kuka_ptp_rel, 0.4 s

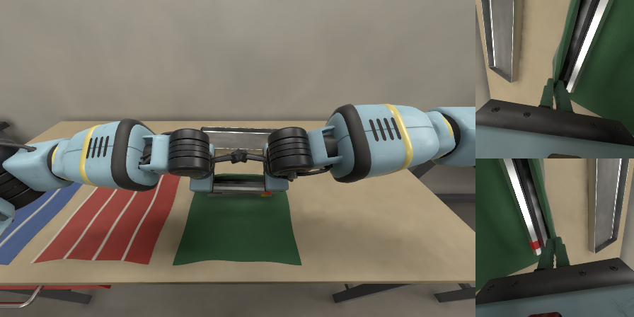R joints 131 29 -104 117 -115 77 3, 521 -89 925, 50 1 -87, 87 0 50, 6. L joints 115 29 -87 117 57 -90 -4, 521 82 924, 51 -1 -86, -86 1 -51, 7. Torso joints 381. Base. Head 0 43. Camera 206 0 1288, 73 0 -68, 0 -100 0

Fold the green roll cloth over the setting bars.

R: PTP_REL {A1 -0.58, A2 -0.12, A3 -3.44, A4 8.38, A5 -12.80, A6 3.24, A7 10.72}
R: GRIP(5.1)
L: PTP_REL {A1 -1.38, A2 0.85, A3 -3.74, A4 8.36, A5 -11.87, A6 -2.28, A7 7.51}
L: GRIP(5.9)
